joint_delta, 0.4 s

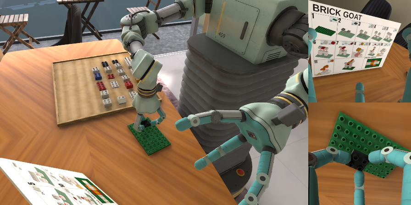R joints 78 5 -90 85 -136 106 134, 477 52 784, 0 -1 -100, -5 100 -1, 33, tips 0 -24 132, 22 12 132, -22 12 133. L joints -36 98 37 130 -161 54 24, 539 399 1049, 92 -2 -39, 31 -57 76, 142, tips 0 82 147, 71 -41 147, -71 -41 147. Torso joints 288. Base. Camera 718 524 1345, -38 -66 -65, -88 47 4

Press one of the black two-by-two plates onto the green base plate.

R481394493381496476486485t500504498i493496496m507497496 L500502500501499501501500 B500500500
